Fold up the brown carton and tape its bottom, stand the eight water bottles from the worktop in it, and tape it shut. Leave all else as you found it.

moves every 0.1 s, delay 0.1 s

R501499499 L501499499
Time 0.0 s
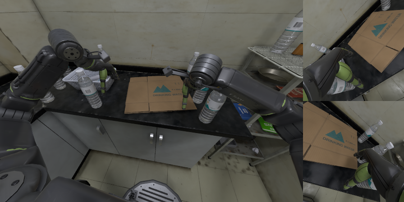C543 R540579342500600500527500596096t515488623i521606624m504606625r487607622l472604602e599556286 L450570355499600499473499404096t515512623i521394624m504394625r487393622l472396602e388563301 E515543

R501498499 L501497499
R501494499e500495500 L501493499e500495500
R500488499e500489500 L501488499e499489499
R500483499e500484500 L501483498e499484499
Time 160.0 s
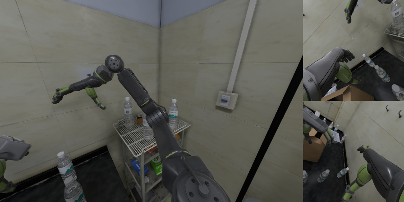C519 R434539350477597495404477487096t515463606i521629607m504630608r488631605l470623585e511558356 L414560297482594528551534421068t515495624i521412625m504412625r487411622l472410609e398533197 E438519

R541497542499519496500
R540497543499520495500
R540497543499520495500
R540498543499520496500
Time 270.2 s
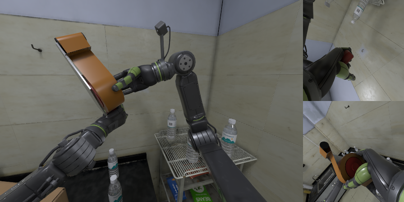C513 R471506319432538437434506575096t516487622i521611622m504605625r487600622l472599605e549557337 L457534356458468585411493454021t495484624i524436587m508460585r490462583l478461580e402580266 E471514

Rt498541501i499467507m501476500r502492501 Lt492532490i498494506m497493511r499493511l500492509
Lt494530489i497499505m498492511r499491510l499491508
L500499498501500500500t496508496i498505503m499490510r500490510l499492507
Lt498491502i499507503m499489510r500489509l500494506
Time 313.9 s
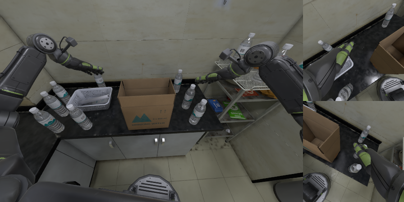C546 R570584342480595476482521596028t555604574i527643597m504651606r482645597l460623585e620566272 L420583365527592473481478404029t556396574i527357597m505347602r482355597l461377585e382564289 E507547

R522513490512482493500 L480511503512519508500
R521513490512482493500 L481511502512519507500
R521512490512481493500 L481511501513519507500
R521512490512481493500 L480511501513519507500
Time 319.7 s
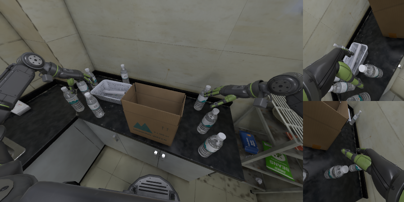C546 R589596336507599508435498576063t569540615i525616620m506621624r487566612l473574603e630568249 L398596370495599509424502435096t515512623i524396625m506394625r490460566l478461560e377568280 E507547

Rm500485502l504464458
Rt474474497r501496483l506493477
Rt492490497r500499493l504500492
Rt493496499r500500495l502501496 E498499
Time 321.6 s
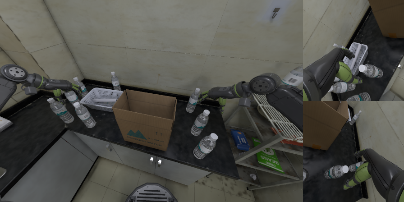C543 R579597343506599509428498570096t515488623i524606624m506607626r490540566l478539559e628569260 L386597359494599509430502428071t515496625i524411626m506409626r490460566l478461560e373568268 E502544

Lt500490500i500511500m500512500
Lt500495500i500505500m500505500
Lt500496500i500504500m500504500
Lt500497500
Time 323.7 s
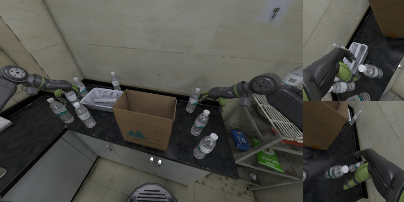C543 R579597343506599509428498570096t515488623i524606624m506607626r490540566l478539559e628569260 L386599359494599509430502428051t515486625i524420625m506421625r490460566l479461560e373569268 E502544

L502516495
L503518495
L502518497
L501517498500501500500
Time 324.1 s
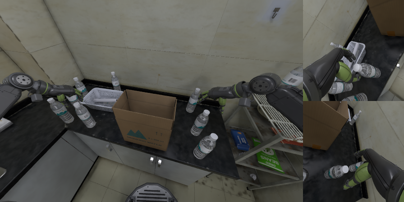C543 R579597343506599509428498570096t515488623i524606624m506607626r490540566l478539559e628569260 L387607358494599509431502428052t515487625i524420625m506420625r490460566l479461560e373571265 E502544

L501515498
L501511499
L501506499
L500502499
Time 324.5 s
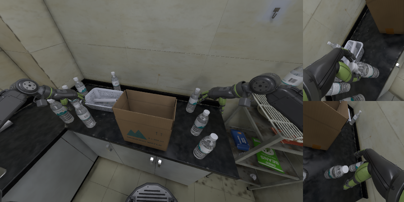C543 R579597343506599509428498570096t515488623i524606624m506607626r490540566l478539559e628569260 L387612358494599508430502429052t515487625i524420625m506420625r490460566l479461560e373572264 E502544

hold
hold
hold
Lt500487500i500512500m500512500
hold
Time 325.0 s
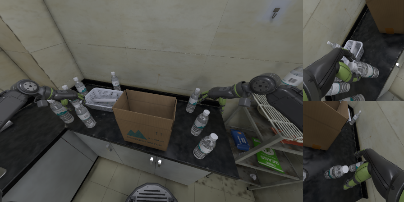C543 R579597343506599509428498570096t515488623i524606624m506607626r490540566l478539559e628569260 L387612358494599509430502429046t515484625i524423625m506423625r490460566l479461560e373572264 E502544

Lt500488500i500512500m500512500
Lt500496499i500502500m500502500
Lt501484495i499507498m500507497r500500498l500500498
Lt503470488i498514495m499514494r500500497l500500497
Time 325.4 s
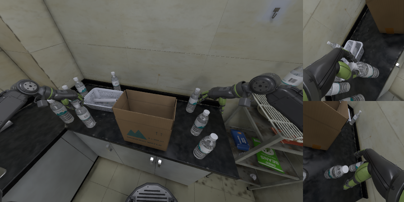C543 R579597343506599509428498570096t515488623i524606624m506607626r490540566l478539559e628569260 L387612358494599509430502429023t515471624i524434625m506432625r490460566l479461560e373572264 E502544

Lt505462481i497519493m499520490r500500497
Lt504465482i498515494m499521490r500500497l501500497
Lt503470486i498514495m500521491r500500497
Lt501476491i499512497m500518493r500500497l501499498
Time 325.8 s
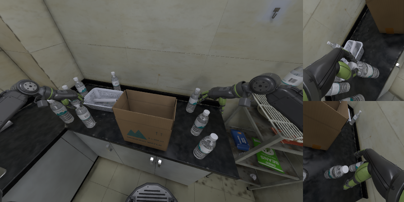C543 R579597343506599509428498570096t515488623i524606624m506607626r490540566l478539559e628569260 L387612358494599509430502429018t516467622i523437624m505432625r490460562l479461556e373572264 E502544

L501496499r500500497l500500498
L501493499l500500498
L502486499i498510496r500499497l500500498
L503477499
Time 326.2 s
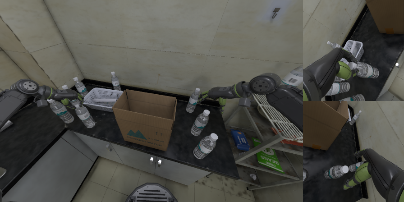C544 R579597343506599508428499570096t515488623i524606624m506607626r490540566l478539559e628569260 L387611358494599508430502429018t516468623i523438624m505433625r490460558l479460553e373572264 E502544

L506469497t501474489l500499498
L511461496501501501500
L518456495501502501500r499499499l500499499
L525452495500503500500
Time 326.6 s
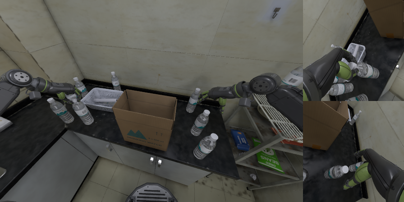C544 R579597343506599509428498570096t515488623i524606624m506607626r490540566l478539559e628569260 L391596357493599509429502430018t516468623i523438624m505433625r490459557l478459551e373568266 E502544

L530450494500504500500
L532449493500504500500t500474489i499511496m501518492r500498499l500499500
L531448492500504500500
L531447491500505500500e509486521
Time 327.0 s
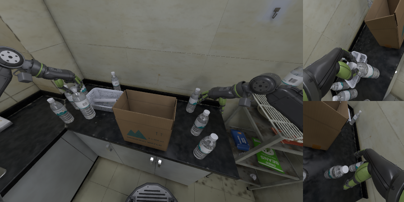C544 R579597343506599509428499570096t515488623i524606624m506607626r490540566l478539559e628569260 L404575354494599509425502434018t515468623i524438624m507432626r490457556l478458551e375565273 E502544

L530448491500505500500
L529447491500504500500t501475490i498509497
L529447491500504500500t501476491m498518492
L529447491500504500500
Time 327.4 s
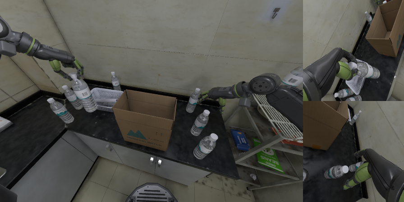C544 R579597343506599509428499570096t515488623i524606624m506607626r490540566l478539559e628569260 L416554351495599509421502439018t515468623i524439624m507432626r490457556l478458551e381557284 E502544

Re500501501 L529447491500505500500t501478491i498508497m499517492e518470523
L529447491500505500500e515460514
L531452490500505500500t501478492e515461510
L535458489501506500500t502476491e516465509
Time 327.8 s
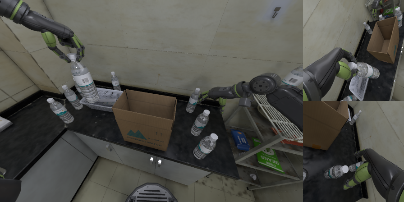C544 R579597343506599509428498570096t515488623i524606624m506607626r490540566l478539559e628569260 L429532348495599509416501445018t515468623i524439624m507432626r490457556l478458551e388541291 E502544

L541470490501507500500t502475490i498509497m499518492e519475512
L547480491500509500500e521484514
L553490492500510500500
L556495493500510499500
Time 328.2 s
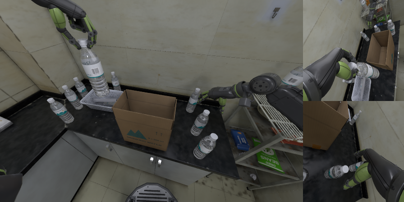C544 R579597343506599509428498570096t515488623i524606624m506607626r490540566l478539559e628569260 L449524345496599510410501456018t515468623i523439624m506433626r490457556l478458551e397533297 E502544

L556497493501510499500
L553498493500510500500
L544497494500509500500
L531497496500506500500
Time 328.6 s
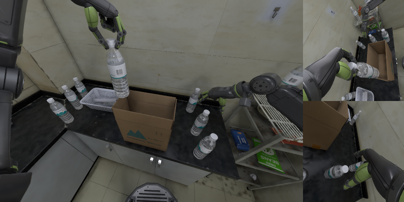C544 R579597343506599509428498570096t515488623i524606624m506607626r490540566l478539559e627569260 L472524342498599510405501470018t515468623i523438624m506433626r490457556l478458551e408531304 E502544

L517497497501503499500
L505498497501501499500
L498498498
hold
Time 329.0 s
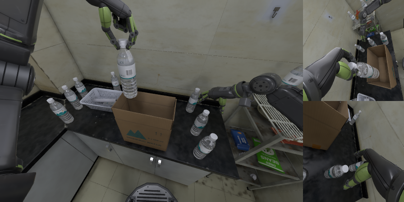C544 R579597343506599509428498570096t515488623i524606624m506607626r490540566l478539559e627569260 L476524342499599511404502473018t515468623i523438624m506433626r490457556l478458551e411531306 E502544

hold
hold
hold
L498497498
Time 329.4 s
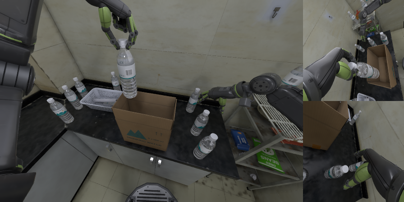C544 R579597343506599509428498570096t515488623i524606624m506607626r490540566l478539559e627569260 L476524342499599511404502472018t515468623i523438624m506433626r490457556l478458551e411531306 E502544

hold
hold
hold
hold
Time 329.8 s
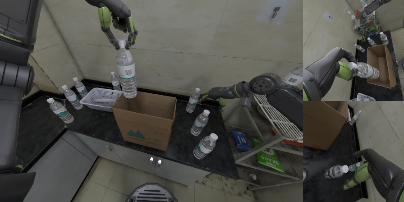C544 R579597343506599509428498570096t515488623i524606624m506607626r490540566l478539559e628569260 L476524342499599511404502473018t515468623i523438624m506433626r490457556l478458551e411531306 E502544

Rt500511501i500488501m500488499
hold
Rt500513501i500488500m500489500
Rt500512500i500489500m500487500 Lt502476491i499508497m499518491
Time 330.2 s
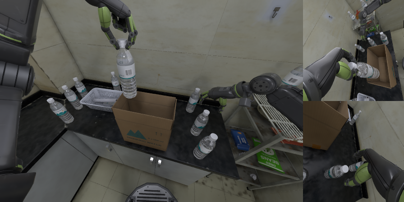C544 R579597343506599509428498570079t515500624i523593625m506595625r490540566l478539559e628569260 L476524342499599511404502472018t515468623i523438624m506433626r490457556l478458551e411531306 E502544

Rt500512500i500488500m500488500
Rt500512500i500489500m500488500
Rt500506500i500498500m500498500 Lt502475490m499519491
Rt501520497i500492499m500491498r500501498l501500498 Li499509497
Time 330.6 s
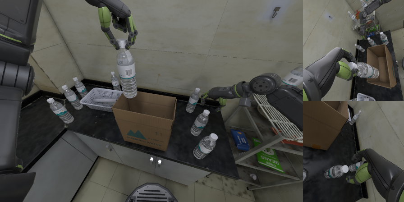C544 R579597343506599509428498570052t515514625i523580626m506581625r490540566l478539559e628569260 L476524342499599511404502472018t515468623i523439624m506433625r490457556l478458551e411531306 E502544

Rt500499500i500499500m500499500r500501500l501500500
Rt501515498i499489499m500490499r500500499l500500499
Rt499494501i500501500m500501501r500500501l500500501
hold
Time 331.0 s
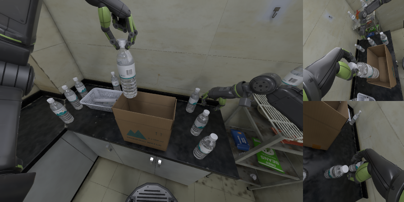C544 R579597343506599509428498570034t516525624i523573625m506574624r490540565l479539559e628569260 L476524342499599511404502472017t516468623i524440624m505433625r490457556l478458551e411531306 E502544

hold
Rt500496500 Lt501476491i498507498
hold
R498498498
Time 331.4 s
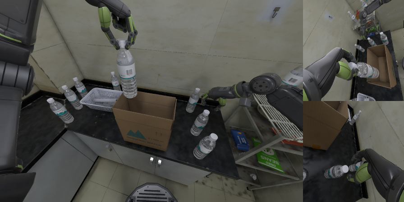C544 R579597343506599509428498570046t515516624i523577625m506578625r490540566l479540559e628569260 L476524342499599511404502472017t516468623i523439624m504433625r490457556l478458551e411531306 E502544

Lt500478492i499506498m501518491
Lt500479492
Lt500480492m501517491
Lt500480493i499505498m500517492
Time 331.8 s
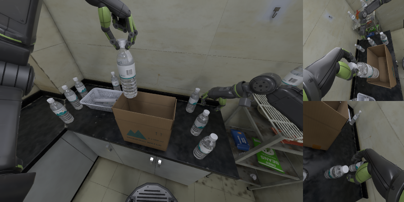C544 R579597343506599509428498570047t515516624i523577625m506578625r490540566l479540559e628569260 L476524342499599511404502472017t515468623i524440624m506433625r490457556l478458551e411531306 E502544

R499499499t500498500i500503500m500502500 L499498498t499481493
R499503498 L499502498500501500500t500479492
R499507498m500502500 L499509498500502500500
R500513497 L499521498500503500500t501478491i499506498m500518491e492514500
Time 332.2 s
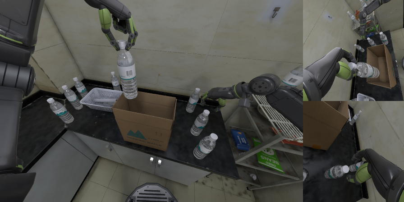C544 R579599343506599509428498570051t515514624i523580625m506580625r490540566l479540559e628569259 L476526342499599511403502474017t515468623i524440624m506433625r490457556l478458551e410533306 E502544

R501518497 L499531500500503500500t501477491e488522499
R500520497 L498539502e487528499
R500519497 L497543505e487530498
R500517497 L494545507e485530495
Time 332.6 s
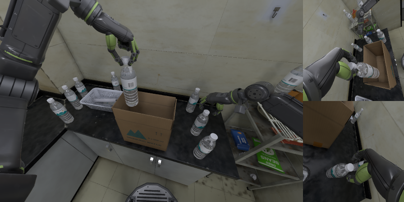C544 R579607342506599509428498570051t515514624i523580625m506580625r490540566l479540559e628571257 L476543344499599510403502476017t515468623i524440624m507432625r490457556l478458551e405544305 E502544

R500514498 L492544508e485528493
R499509499 L491541506501501500500
R499505499 L493541503502501500500
L496542500503500501500
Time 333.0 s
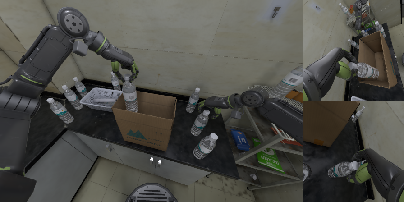C544 R579612342506599509428498570051t515514624i523580625m506580625r490540566l479540559e628572256 L473563347499599512403502477017t514468623i524440624m508432625r490457556l478458551e398556302 E502544

L499542496503500501500
L501542494503500501500
L502542494503500502500
L501541495
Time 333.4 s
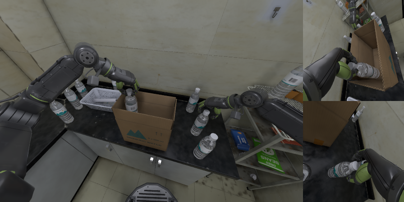C544 R580612342506599509428498570051t515514624i523580625m506580625r490540566l479540559e628572256 L473583346496599516403500477017t514468623i524440624m508432625r490457556l478458551e394566297 E502544

L500540496502500501500t503477491m498519490
L500540498e494516490
L500537499
L499530501
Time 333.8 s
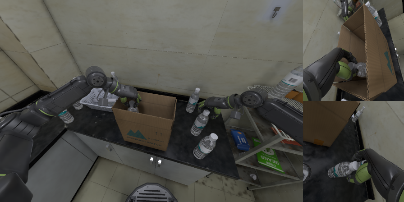C544 R580612342506599509428498570051t515514624i523580625m506580625r490540566l479540559e628572256 L473602345495598517403500477017t516468623i524440624m507433625r490457556l478458551e392573293 E502544

L498524503t502476490i498506498m499519490
L498515505m499520490
L498508506
L499502506i498507498
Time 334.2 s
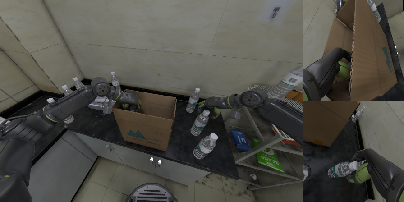C544 R580612342506599509428498570051t515514624i523580625m506580625r490540566l479540559e628572256 L473610347496598517403500477017t516468623i524440624m507433625r490457556l478458551e392577292 E502544

L499500503
L498500501500500500500
hold
L499499499
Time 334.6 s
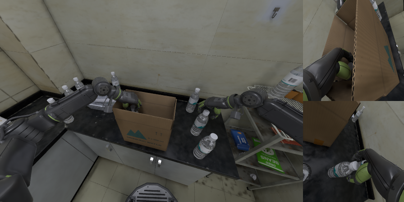C543 R579612342506599509428498570051t515514624i523580625m506580625r490540566l479540559e628572256 L472611349496598517403500477017t516468623i523439624m508433625r490457556l478458551e393577293 E502544

hold
L499498499
hold
hold
hold
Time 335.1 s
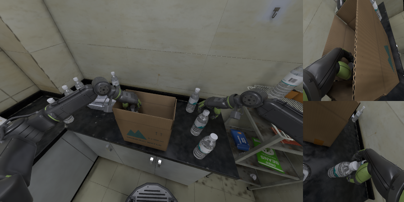C544 R579612342506599509428498570051t515514624i523580625m506580625r490540566l479540559e628572256 L472611349496598517403500477017t516468623i523439624m508433625r490457556l478458551e393577292 E502544

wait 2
Lt500477491
hold
Rt500502500i500499500m500499500 Lt500478492i499506498
Rt500513500i500488500m500488500 L499499499t500489497i500503499m499510496
Lt501500500i500499500m500499500
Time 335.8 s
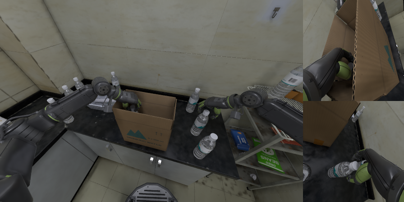C544 R579612342506599509428498570049t515515624i523579625m506579625r490540566l479540559e628572256 L472611349496598517403500477017t516468623i523440624m508433625r490457556l478458551e393577292 E502544

Rt500511500i500489500m500488500 Lt500502500i500497500m500498500
Rt501502499i500499500m500499499 Lt500504500i500495501m500496500
Rt502516495i499494498m500495497r500500498l500500498 Lt500513500i500487501m500489499r500502502l500501502
Rt504532487i498486495m499487494r500500497 Lt500515501i500487501m499490500r500501504l501502503
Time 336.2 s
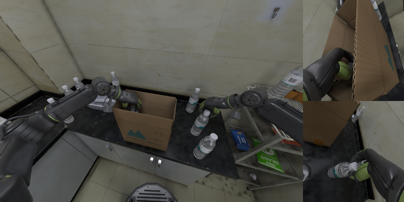C543 R579612342506599509428498570028t515526624i524570625m506569625r490540566l479540559e628572256 L472610349496598517403500477026t516472624i523435625m508429625r490457556l478458551e393577292 E502544

Rt504537482i498480493m499482492l501500497 Lt499511500i500490500m499495500r500503504l501502506
Rt504535483m499481491r500500497 Lt499504500m499500500r500501505l500500504
Rt505537482i497477492m500477490r500500497l501501498 Lr500500504l500500503
Rm500476490r500500497l500500498 Lr500500504l500500502
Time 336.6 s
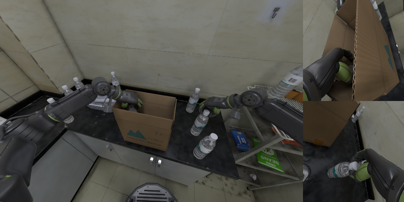C543 R579612342506599509428498570022t515531623i524568624m506569624r490540562l479540556e628572256 L472610349496598517403500477048t515485624i523423625m507421625r490460562l478460557e393577292 E502544

Rt505537482r500500497l500500498 L500498499r500500502
Rt505539481i497479493l500500498 L500495499r500500502
R499497499500500500500r500501497l500501498 L501488498r500500502l501500501
R500494499 L501479497
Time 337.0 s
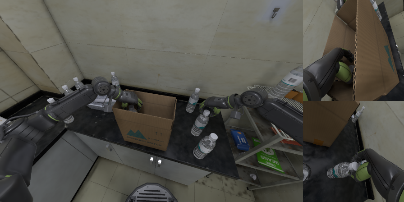C543 R580612342506599509428498570022t515530623i524566625m507568625r491540559l479540553e628572256 L472609349496598517403500477048t515485624i523423625m507422625r490459565l478460558e393577293 E502544

R499487499 L501469497
R498478499t506536482i497481493r499501499l500501499 L501461495l500501501
R495467498t506534484i498482494m497479490 L501454494
R491461496t506532486i498483495m497480491r499501499l500501499 L500451495500499500500
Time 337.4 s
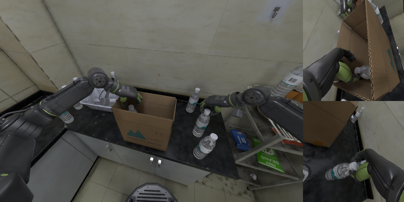C544 R579606342506599509428498570020t514531623i523566625m508567625r490541557l478541552e628570257 L473595348496598517403500477048t515485624i523423625m507422625r490460566l479461560e393570296 E502544

R485453493t505530487i498484495m498481491r500502499 L494454502501496499500
R480447492t505529488i497485495m500485493 L487460512502493497500
R477445491t504526489i497486495m501486493 L476470523503489496500
R476443491t503524491i498487496m501487494 L467480532504485495500
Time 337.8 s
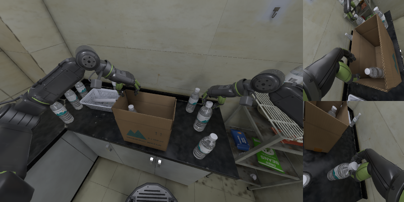C544 R573587339506599509429498570019t515531623i524566625m505565625r490543556l478542551e626567264 L470577351497598519405503470048t515485624i523423625m507422625r490460566l479461560e393563297 E502544

R476443490t503523491m501488494 L460487536504482495500
R477443490 L455491536504481495500e488497489
R478444490500501500500 L452493532504481495500e487496488
R478443490t502525491m499487494 L450494529504481495500
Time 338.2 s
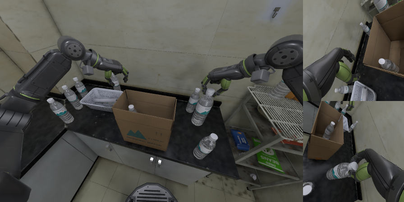C544 R563564336506599509429498570020t515531623i525566625m506565625r490543556l478542551e621559276 L453572367499597524417512446048t515485624i523423625m507422625r490460566l479461560e389562293 E502544

R478443490t503526490i497486495m499486494 L448497525503481496500
R478443491t503527489e478465526 L446499522502481496500
R477445491500500499500e479457519 L444502519501481497500
R476449491e480454512 L444503515501482497500
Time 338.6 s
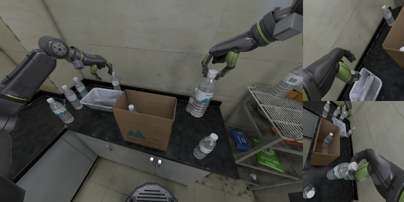C544 R554540332506599509429498571019t515531623i524566625m505565625r490543556l478542551e612544287 L430571378498597526436519425048t515485624i523423625m507422625r490460566l479461560e384561288 E502544

R469457492500501500500e479457509 L443505511501482497500
R461470493e475467512 L444507507500482498500
R453482496501501500500e469476517 L443510504499483498500
R447491499e465482519 L443512502499483498500
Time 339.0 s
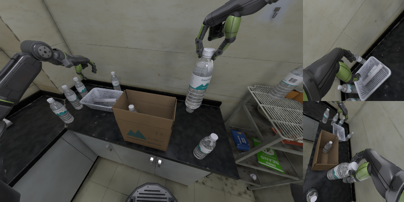C544 R539525330506599509430498571019t515531623i524566625m505565625r490543556l478542551e601529293 L405574383495597525459521411048t515485624i523423625m507422625r490460566l479461560e380562283 E502544

R445496501500501500500e464485518 L443513498499483498500
R448498501 L444514494498483498500
R459498500 L446515490497483498500
R475498499501501501500 L449517487497484499500
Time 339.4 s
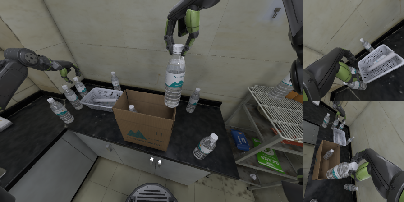C544 R516524331507599508431499572019t515531623i524566625m505565625r490543556l478542551e587523299 L380581382493598520484519403048t515485624i523423625m507422625r490460566l479461560e378562277 E502544

R489497499 L449518484497484499500
R498497499 L452518482497485499500
L453520480496485499500
Rt502527489i498485495m500486493 L456521479496486498500
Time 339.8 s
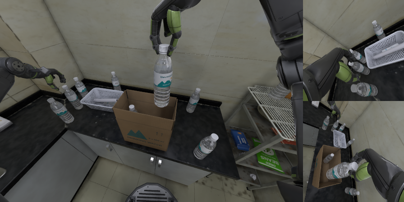C544 R511524332506599509431498573019t515531623i524566625m505565625r490543556l478542551e584523300 L358590375491599513508514401048t515485624i523423625m507422625r490460566l479461560e375563272 E502544

L464517482497489499500
L475511487498492500500
L487505492498496500500
hold
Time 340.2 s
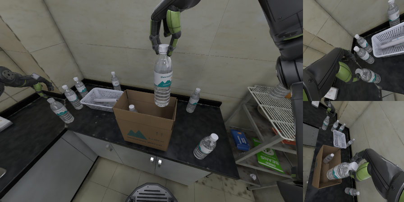C544 R511524332506599509431498573019t515531623i524565625m505565625r490543556l478542551e585523300 L343597369491599507523509403048t515485624i523423625m507422625r490460566l479461560e374563270 E502544

L502498498
hold
hold
hold
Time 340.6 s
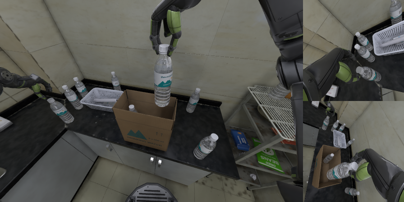C544 R511524332506599509431498573019t515531623i524565625m505565625r490543556l478542551e584523300 L343597368491599507523508403048t515485624i523423625m507422625r490460566l479461560e374563270 E502544

R501497498
R503497498
hold
hold
